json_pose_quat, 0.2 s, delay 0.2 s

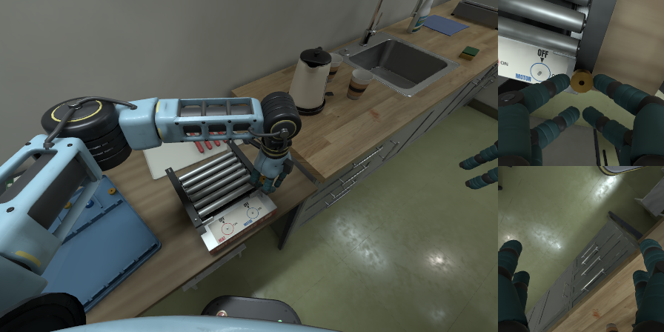R 328 -388 1071, 0 0 -100, 21 98 0, 112, tips 19 -66 131, 19 66 131, -19 66 131, -19 -66 131. L 426 -23 862, -1 1 -100, 80 -60 -1, 21, tips 19 19 130, 19 -18 130, -19 -9 127, -19 9 127. Base. Camera 126 4 1346, 58 5 -81, 8 -100 0
{"right": {"position": [0.328, -0.388, 1.071], "rotation": [0.001, 0.105, 0.994, -0.001], "gripper": 0.112, "thumb": [0.019, -0.066, 0.131], "index": [0.019, 0.066, 0.131], "middle": [-0.019, 0.066, 0.131], "ring": [-0.019, -0.066, 0.131]}, "left": {"position": [0.426, -0.023, 0.862], "rotation": [0.007, -0.894, -0.447, 0.003], "gripper": 0.021, "thumb": [0.019, 0.019, 0.130], "index": [0.019, -0.018, 0.130], "middle": [-0.019, -0.009, 0.127], "ring": [-0.019, 0.009, 0.127]}, "base": [0.000, 0.000, 0.000]}

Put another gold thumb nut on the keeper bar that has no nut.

{"right": {"position": [0.327, -0.388, 1.071]}, "left": {"position": [0.424, 0.011, 0.895], "rotation": [0.007, -0.853, -0.521, 0.003], "gripper": 0.027, "thumb": [0.019, 0.022, 0.130], "index": [0.019, -0.021, 0.131], "middle": [-0.019, -0.021, 0.130], "ring": [-0.019, 0.021, 0.130]}}
